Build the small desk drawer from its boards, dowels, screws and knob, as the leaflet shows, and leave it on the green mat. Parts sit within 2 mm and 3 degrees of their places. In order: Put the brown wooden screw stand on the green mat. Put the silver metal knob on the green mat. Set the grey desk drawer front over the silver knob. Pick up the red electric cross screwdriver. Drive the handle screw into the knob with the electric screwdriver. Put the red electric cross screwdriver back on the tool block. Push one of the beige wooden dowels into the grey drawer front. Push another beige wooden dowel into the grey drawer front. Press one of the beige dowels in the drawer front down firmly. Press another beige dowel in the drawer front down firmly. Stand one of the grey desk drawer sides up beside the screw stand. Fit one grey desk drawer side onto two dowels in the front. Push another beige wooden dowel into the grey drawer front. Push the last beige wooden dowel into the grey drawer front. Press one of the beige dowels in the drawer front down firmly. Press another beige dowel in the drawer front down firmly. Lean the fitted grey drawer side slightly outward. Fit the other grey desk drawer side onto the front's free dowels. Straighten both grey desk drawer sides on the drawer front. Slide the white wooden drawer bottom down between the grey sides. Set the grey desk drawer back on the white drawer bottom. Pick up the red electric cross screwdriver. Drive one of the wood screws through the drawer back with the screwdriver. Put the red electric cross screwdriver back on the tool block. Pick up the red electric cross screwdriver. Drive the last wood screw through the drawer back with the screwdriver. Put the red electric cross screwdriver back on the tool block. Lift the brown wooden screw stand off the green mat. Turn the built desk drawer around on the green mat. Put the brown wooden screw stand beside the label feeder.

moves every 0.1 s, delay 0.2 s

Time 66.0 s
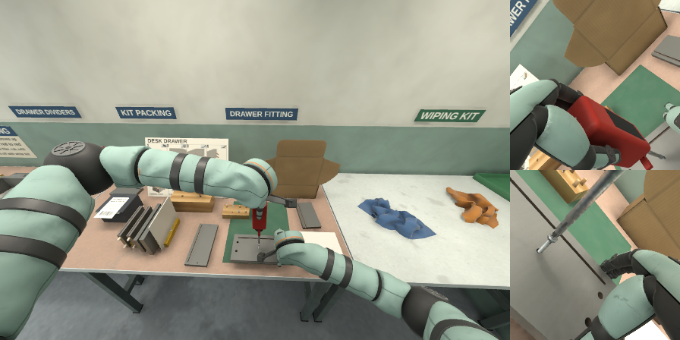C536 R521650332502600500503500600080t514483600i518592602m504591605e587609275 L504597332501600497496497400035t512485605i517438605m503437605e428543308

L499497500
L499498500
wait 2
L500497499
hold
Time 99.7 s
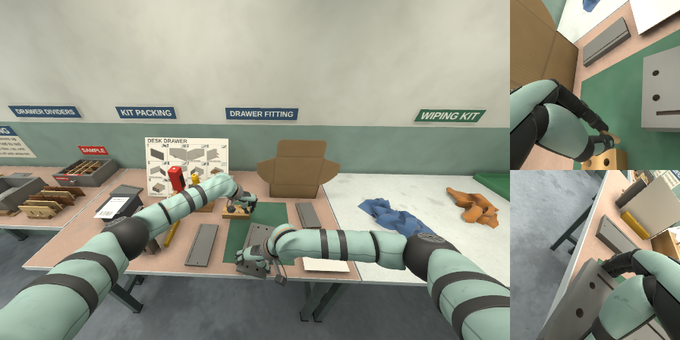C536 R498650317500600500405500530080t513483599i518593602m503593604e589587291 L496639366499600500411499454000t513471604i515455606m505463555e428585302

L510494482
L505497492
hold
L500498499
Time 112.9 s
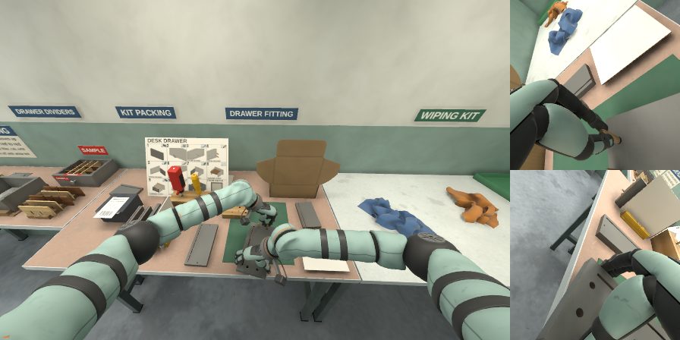C536 R498650317500600500405500530080t512483599i518593602m504593604e588587291 L513640351499600501402499479000t513470604i515454606m505462553e435588301

L500499499
L500500499
L500500499
L500500499t503492498
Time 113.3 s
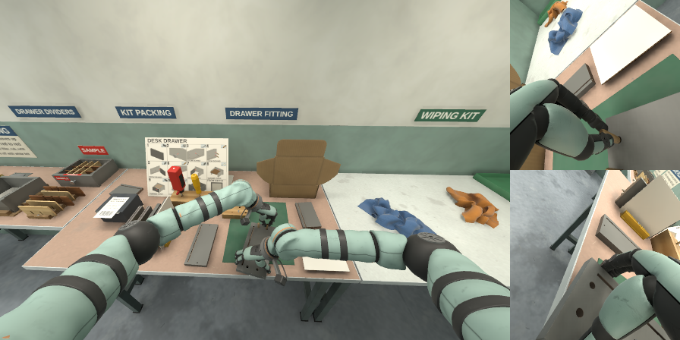C536 R498650317500600500405500530080t512483599i518593602m504593604e588587291 L513640351499600501402499479000t513470604i515454606m505462553e435588301

L501500499
L501500499
L500500500
hold
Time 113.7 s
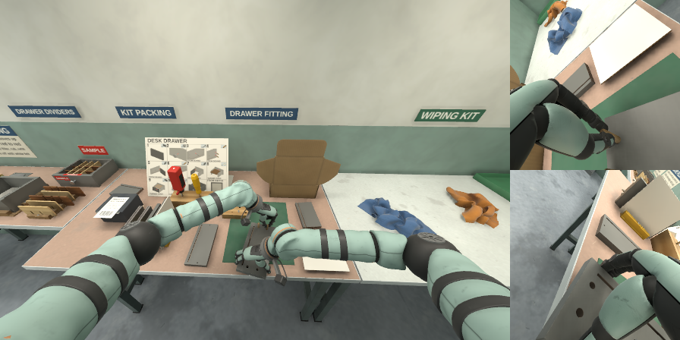C536 R498650317500600500405500530080t512483599i518593602m504593604e588587291 L513641352499600501402499479000t515470605i515454606m505462553e436588301

L499499499
L499500498
L499501498
L500501498t500491497
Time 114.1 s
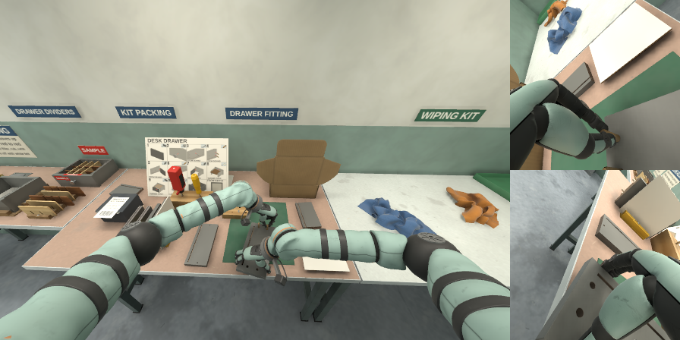C536 R498650317500600500405500530080t513483599i518593602m504593604e589587291 L513641352499600501402499479000t515470605i515455606m505462553e436589301

L500501498
L499501499
L499501499
hold
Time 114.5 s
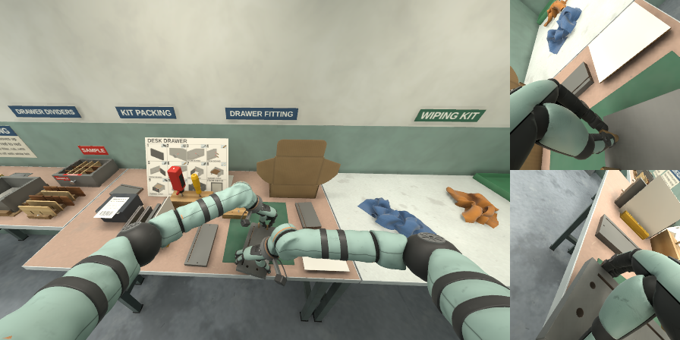C536 R498650317500600500405500530080t513483599i518593602m504593604e588587291 L513642352499600501402499479000t514470605i515454606m505462553e436589301

hold
L500498499
hold
hold
hold
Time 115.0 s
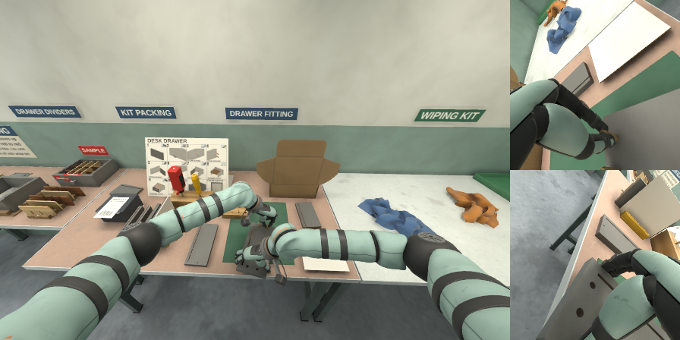C536 R498650317500600500405500530080t512483599i518593602m504593604e589587291 L513642352499600501402499479000t514470605i515455606m505462553e436589301

hold
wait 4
Lt500496499i500504499
L500501498t500501500i500499500
hold
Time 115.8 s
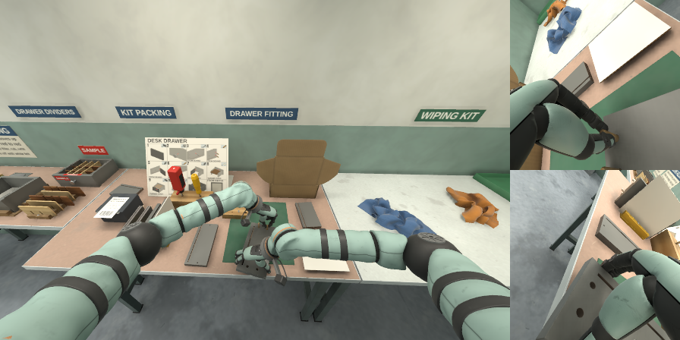C536 R498650317500600500405500530080t512483599i518593602m503593604e589587291 L513642352499600501402499479000t514470605i515454606m505462553e436589301

L499500499t500501500i500498500
Lt500502500i500498500
Lt500503500i500496500
Lt500506500i499492500m500500502
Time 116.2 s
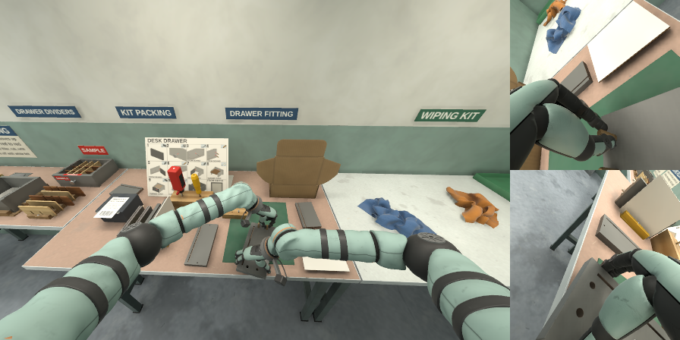C536 R498650317500600500405500530080t512483599i518593602m504593604e588587291 L513643352499600501402499479002t514472605i514453606m505462553e436589301

Lt499504500m500501506
Lt499501500i499496500m500501504
Lm500501506
Li499500499
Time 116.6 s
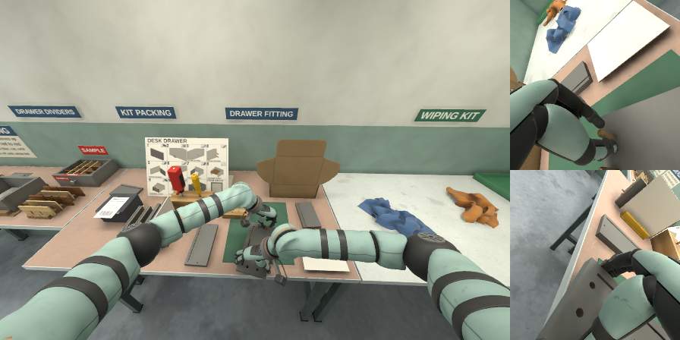C536 R498650317500600500405500530080t512483599i518593602m504593604e588587291 L513643352499600501402499479010t514477605i514446606m505463556e436589301

Lm500500504
hold
Lm500500502
L500492499
L500483499
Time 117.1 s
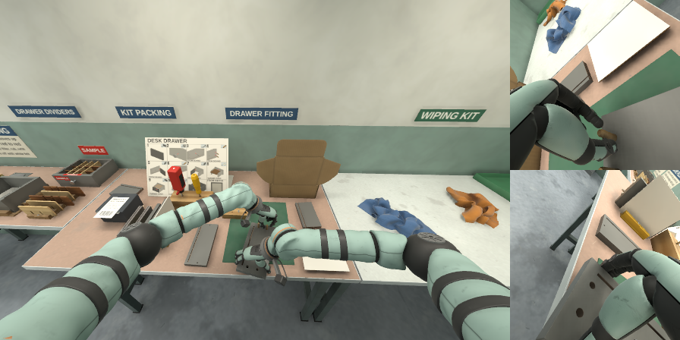C536 R498650317500600500405500530080t512483599i518593602m504593604e588587291 L513643352499600501402499479009t513476605i513445605m505464561e436589301

L500483499
hold
hold
hold
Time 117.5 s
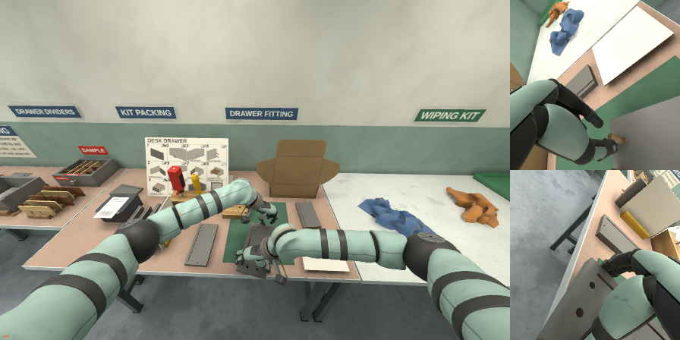C536 R498650317500600500405500530080t512483599i518593602m504593604e588587291 L513638352499600501402499479009t513476605i513445605m506464562e435587302

Lt504498500i500496501m500500501
L500498498t525486496i500479501m499498515
Lt540471485i502456492m497471540
Lt537457472i506446480m496427534
Lt514452464i507457476m499413506
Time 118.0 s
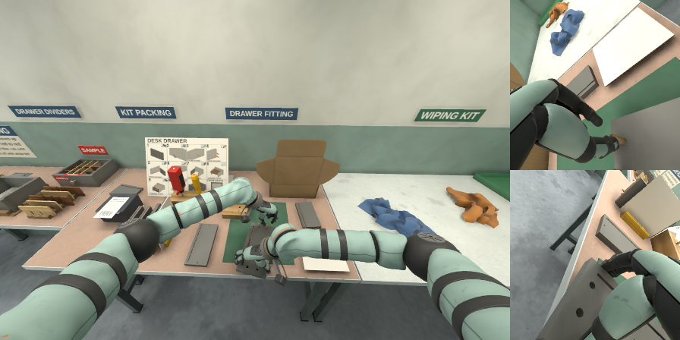C536 R498650317500600500405500530080t512483599i518593602m504593604e588587291 L513638352499600501402499479009t521473605i513438606m505464567e435587302

Lt495462470i508478484m501436483
Lt489480485i505493494m502480489
Rt499503501m500495501 Lt492494496i501503504m501498498
Lt497506506i495520516m500518510
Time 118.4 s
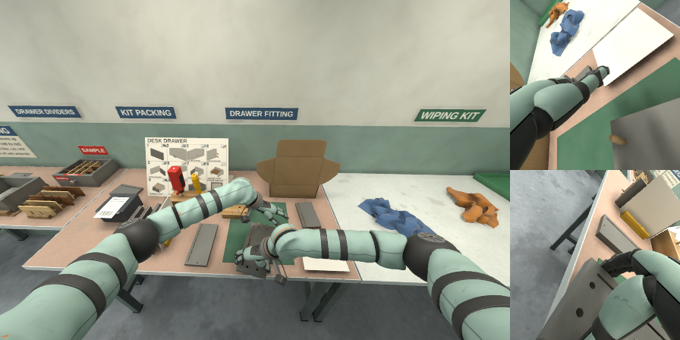C536 R498650317500600500405500530080t512483599i518593602m504593604e588587291 L513638352499600501402499479028t557422568i520383585m503380594e435587302

Lt494519510i492547523m500560509
Lt485530509i494567516m501580481
Lt475537499i498556505m502561463
Lt478530494m502527465
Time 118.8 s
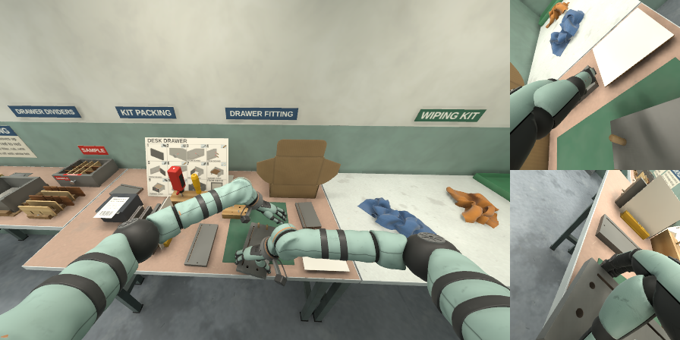C536 R498650317500600500405500530080t512483599i518593602m504592604e588587291 L513638352499600501402499479008t547422571i516402600m503401603e435587302

Lt484520494
Lt492507497i500505498m500502494
Lt496502498i500503499m500501496
L499498499500500498500t499502499
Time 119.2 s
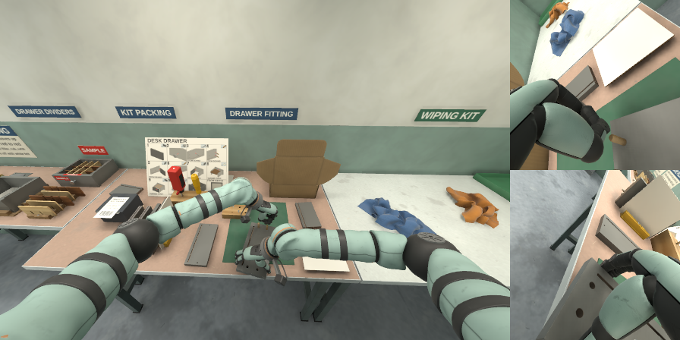C536 R498650317500600500405500530080t512483599i518593602m504592604e588587291 L513638352499600501402499479000t523459570i514456606m505463566e435587302

L498498499500500494500t499502499i500501500m500500499
L497499499499500490500i500501500
L496499498498500487500t499501500
L495499498498500486500
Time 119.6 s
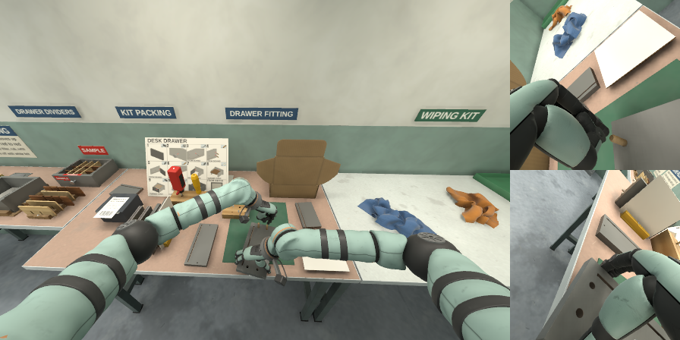C536 R498650317500600500405500530080t512483599i518593602m504592604e588587291 L513637352503600501402503479000t519462568i514459605m505464562e433588301

L495498499498499485500
L496499499499499487500
L497499498499500490500
L498499498499500494500
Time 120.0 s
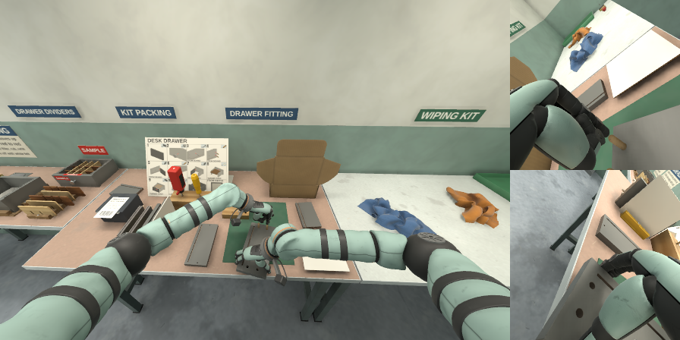C536 R498650317500600500405500530080t512483599i518593602m504592604e589587291 L512637352523597498405522479000t518463567i514460605m505464563e429595297

L499498499500500497500
hold
hold
Rt500506502m500495501 L501500499
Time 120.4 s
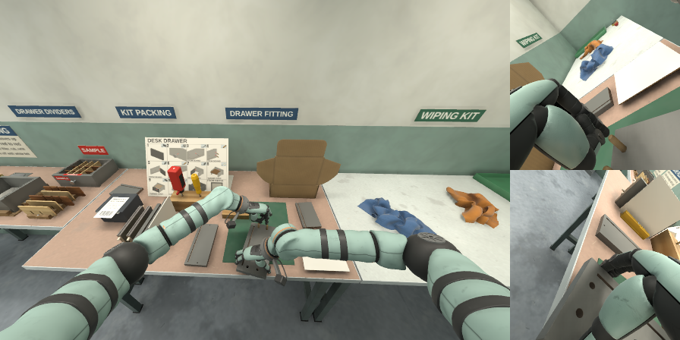C536 R498650317500600500405500530080t512483599i518593602m504592604e589587291 L511637351533594497408532478000t518463567i514460605m505464563e428598294

Rt500514505i499488504m500492502 L502502499
Rt500520505i499484504m500489501 L501502499
L500503499
R500499499t500522505i499483505m500488502 L500504499
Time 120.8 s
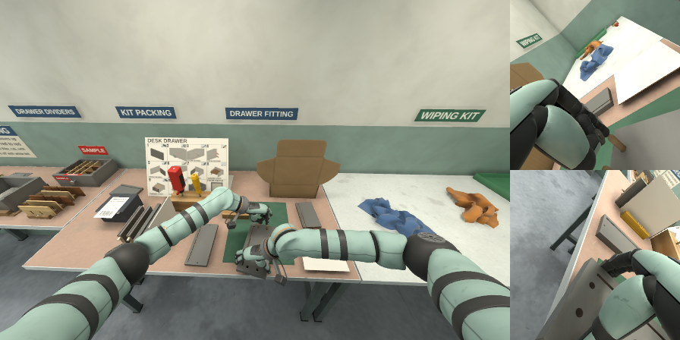C536 R498650317500600500405500530080t513483600i518593602m504592604e588587291 L512638352533594497408532478000t518463568i514460605m505464563e429599294

R500500499 L500504499
R500502498 L500507499
R500504499 L500510499
R501505499 L500512499
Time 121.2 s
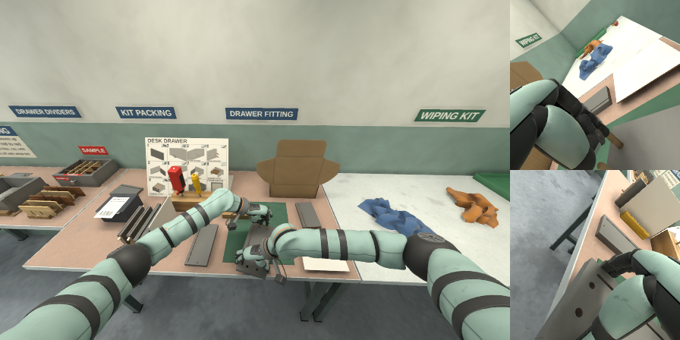C536 R498650317500600500405500530080t513484600i518593602m503592604e588587292 L512640352534594497408532478000t518463568i514460605m505464563e430599294

R501505499 L500512499
L499511499
R500506499
Rt499521504i501481505
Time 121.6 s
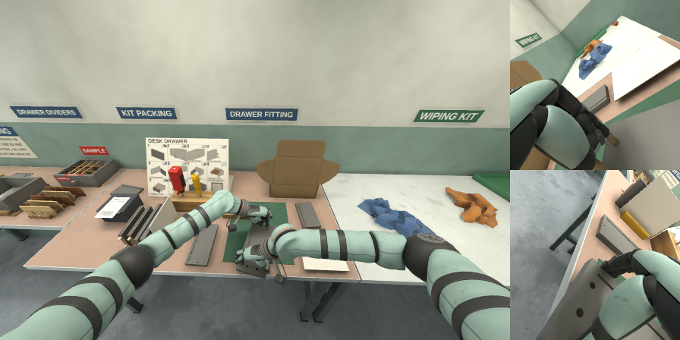C536 R498650318500600501405499530080t512484600i517594602m503592604e588587293 L512642353534594497408533478000t518463568i514460605m505464563e431600295

hold
hold
R501503499t501525504i500480505m501489501 L499504499
R500501499 L499498499
R500500500 L500494500
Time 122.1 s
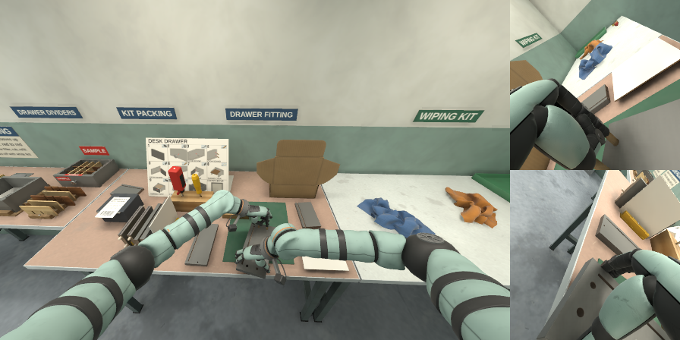C536 R498650318500600501405500531080t512484601i517594602m503592604e588587293 L512642353534594497408533478000t518463568i514459605m505464563e431601295

R500498499 L500490499i500501500
Rt497522504i499478506m500487502 L500487498
L498487498
L491492501
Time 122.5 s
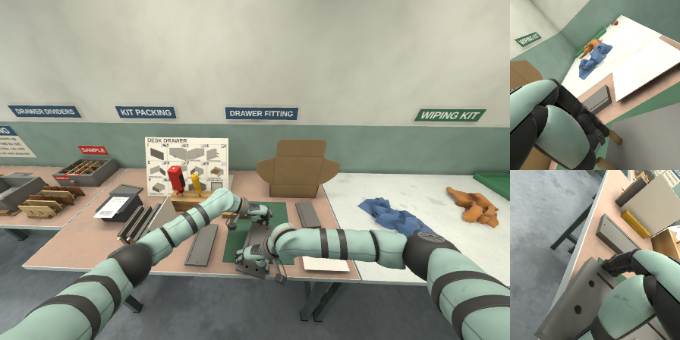C536 R498650317500600500405500530080t515486602i518595602m504594604e588587291 L512639352533594497408532478000t518463568i514460605m505464563e430599294

L485496503
L482499504
L482501504
L489500502
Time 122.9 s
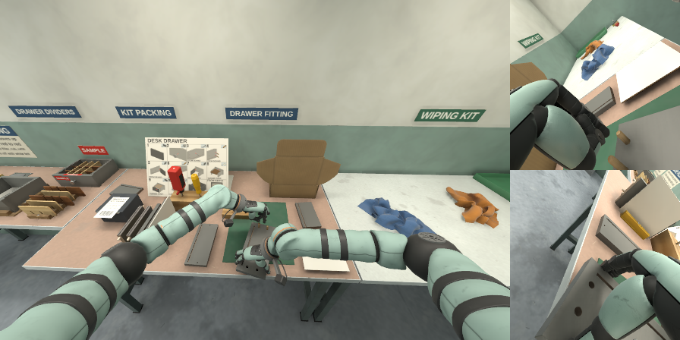C536 R498650317500600500405500530080t514485601i518594602m503593604e589587292 L508636353533594497408532478000t518463568i515460604m505464563e427598294

hold
Rt497524504
hold
hold
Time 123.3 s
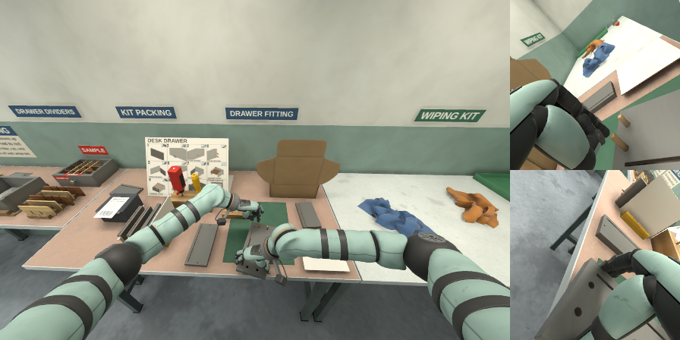C536 R498650317500600500405500530080t514484601i518594602m503593604e589587291 L503637354533594497408532478000t518463568i515460604m505464563e425598294

hold
R499499499
hold
hold
L500500497
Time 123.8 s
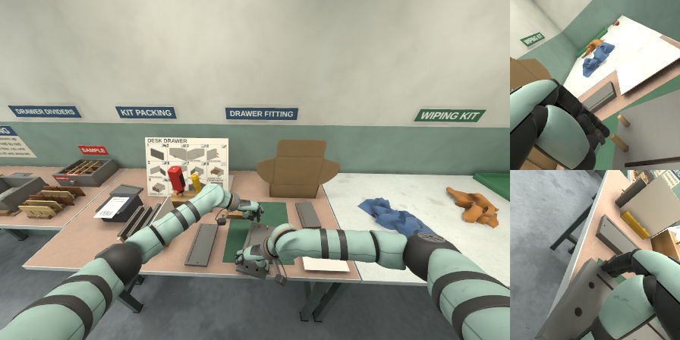C536 R498650317500600500405500530080t513485601i518594602m503593604e589587292 L503637354533594497408532478000t518463568i515460604m505464563e425598294

L501502496
L500503497
L500503499
R499500500 L500504499
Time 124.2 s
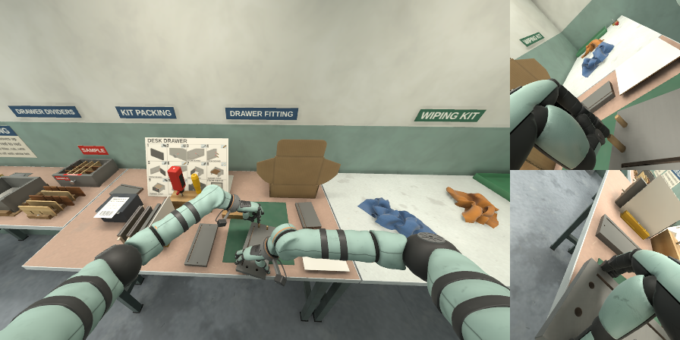C536 R498650317500600500405500530080t513485601i518594602m503593604e588587292 L504638353533594497408532478000t518463568i515460604m505464563e425599293

R499501500 L500505499
R500502499t496523504i500479506 L500507499
R500504499 L500510499
R500505499 L500512499i500499500
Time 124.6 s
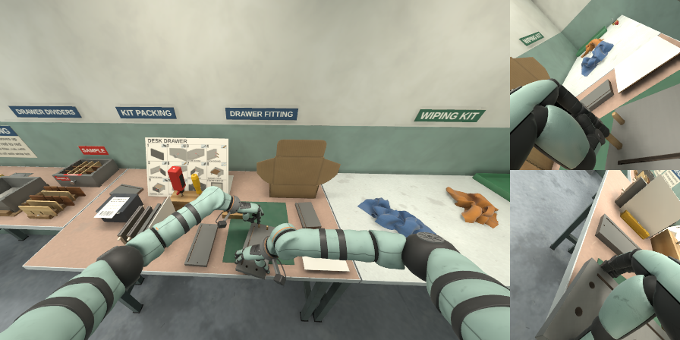C536 R498650317500600500405500531080t513485601i517594602m503593604e588587292 L504640354534594497408532478000t518463568i514460605m505464563e425599294

R501506499 L500513499
R501507500 L500512499i500501500
L500510499i500498501
R501504500t501525504m501489501 L501505499
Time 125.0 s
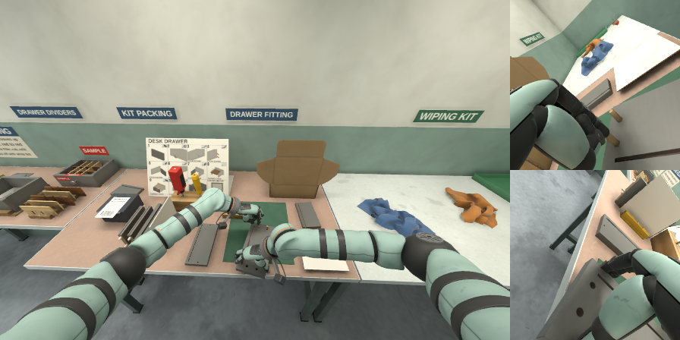C536 R498650318500600501405500531080t512484601i517595602m503593604e588587293 L504641355534594498408533478000t518463568i514460604m505464563e427600294

R501502500 L501499499i500501500
R501500500 L501494499
R501499499 L501490499
R500498498t496523504m500488502 L500487498
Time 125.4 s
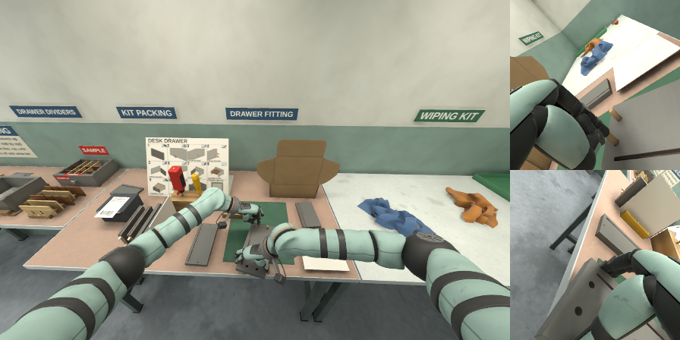C536 R498650318500600500405500531080t515485601i518595602m504593604e588587292 L504640354534594497408532478000t518463568i515460605m505464563e426600293

L500488497e496493504
L500492498
hold
hold
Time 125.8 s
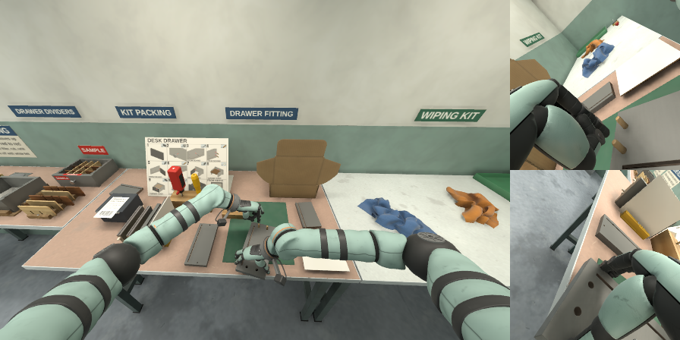C536 R498650317500600500405500530080t514485601i518595602m504593605e588587292 L504636353533594497408532478000t518463568i515460604m505464563e424598294

hold
R498499500499504500500 L492492496500497501500
R495498502499509500500 L482485492499493502500
R492498503499513501500 L469482486498489504500
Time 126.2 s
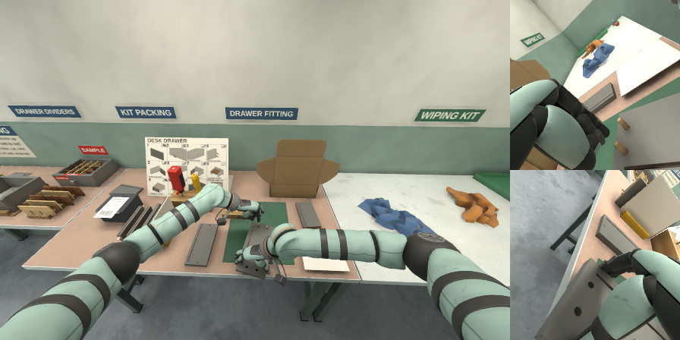C536 R498650317500600500405500531080t514485601i518595602m504593605e588587291 L503636353533594497408532478000t518463568i515460604m505464563e423597294

R491498503499516501500 L460482482498486505500
R490498503499517500500 L456482480497484505500
R491498504500518500500 L455482480497484505500
R492498505501518500500 L456482480497484506500
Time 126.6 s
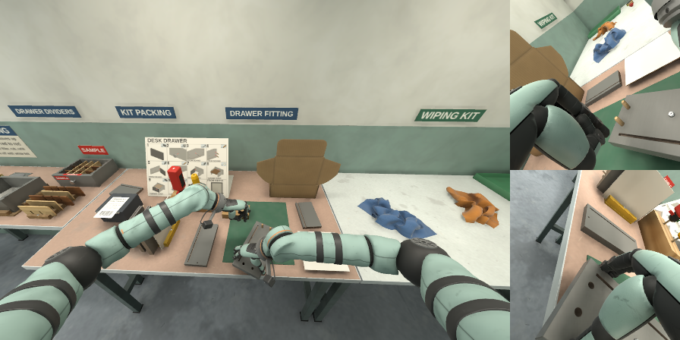C536 R495649319499600497414501551080t512485601i518595602m503593605e586590290 L489629347527596501412525460000t518463568i515460604m505464563e407593289

R493498506501518500500 L457482481497484506500
R493499506500518500500 L457482481497484506500
R494499506500518500500t501523504i498478506m500487501 L456482481497484506500
R494498507501518500500 L455482481497484506500
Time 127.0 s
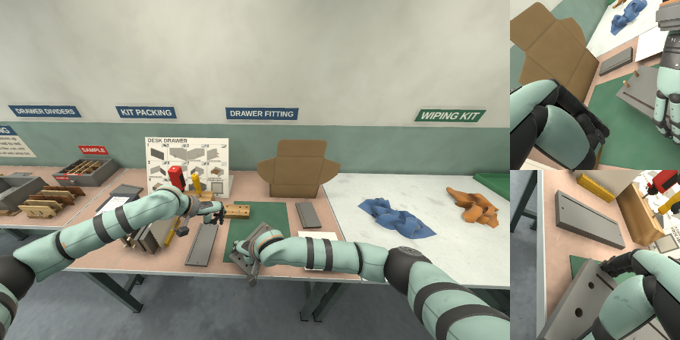C536 R491649322499600498431501572080t511485601i519595602m504593605e581596289 L469621340519598503423516439000t518463568i515460604m505464563e388583279

R495498507501518500500 L456482481497484506500
R496498507501518500500 L456482481497483506500
R497499508500518500500 L457482481497483506500
R497499509500518500500 L461483483497485506500
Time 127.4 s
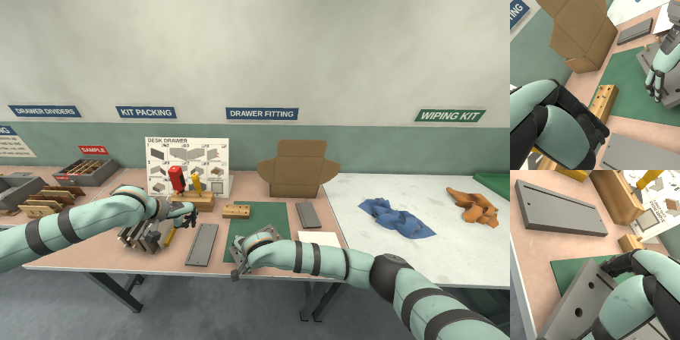C536 R488649325498600498453500588080t512485601i518595602m504593604e574601288 L449614332510600503439508421000t518463568i515460604m505464563e375570267

R498499509501518500500t502523504 L466485486498487505500
R499498509501518500500e481504498 L474489489498490504500
R499498508500518500500e481503499 L483492492498494503500
R499499508500517500500e481503498 L492495496499497502500
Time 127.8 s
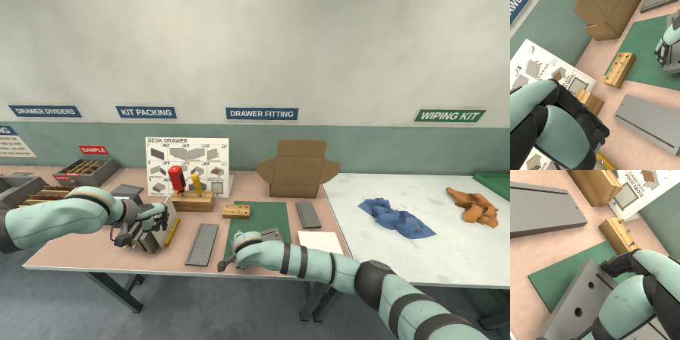C536 R487649330497600499478500598080t513485601i518595602m504593604e567605286 L432608325502600501457501410000t518463568i515460604m505464563e369553254

R500499507500514500500
R501498505500511499500 L500498499
R501498502501507499500
R501498500501504500500
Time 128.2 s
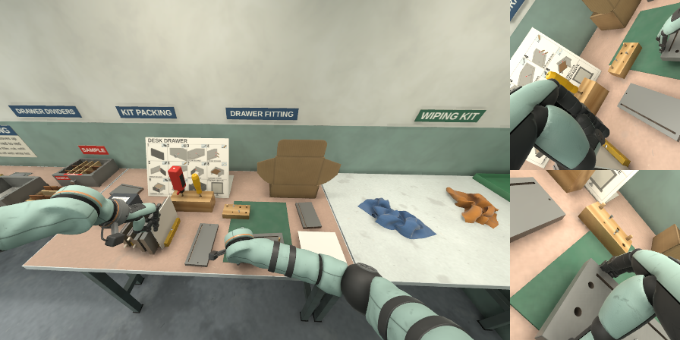C536 R487649334497600499502501600080t514485601i518595602m503593604e559606285 L429607324500600499461499408000t518463568i515460604m505464563e369548251

hold
R501499499500500500500
hold
L501498499
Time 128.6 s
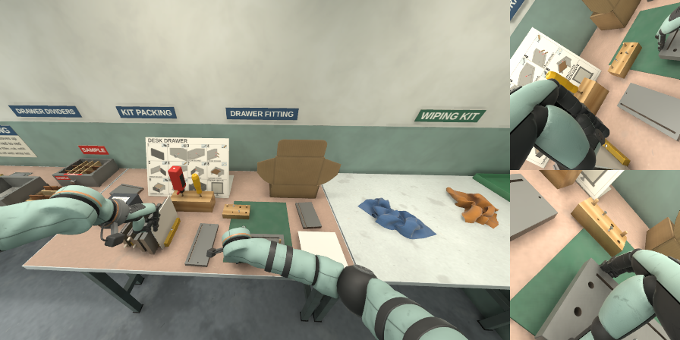C536 R487649335497600500507500600080t514485601i518595602m503593604e557607285 L429607324500600499461499408000t518463568i515460604m505464563e368548251

Rt499523504
hold
L502498499
R502497499
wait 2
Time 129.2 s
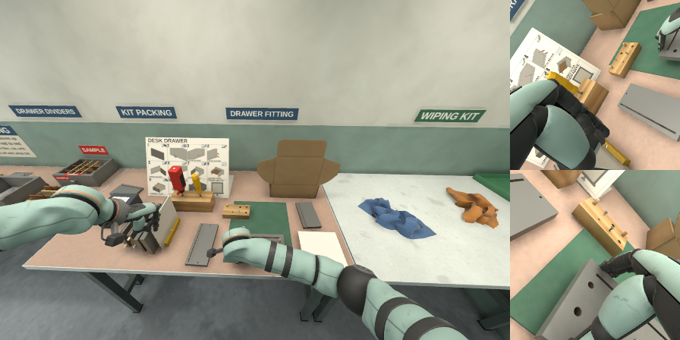C536 R487649335497600500507500600080t514485601i518595602m503593604e557607285 L429606324500600499461499408000t518463568i515460604m505464563e369548251

Rt498523504
hold
Lt500500502i499496501
Lt498504518i498477503m499497510
Lt497522533i499453499m498477529
Lt496547530i502442488m498445532
Rt497523504 Lt495562505i504455484m499433516
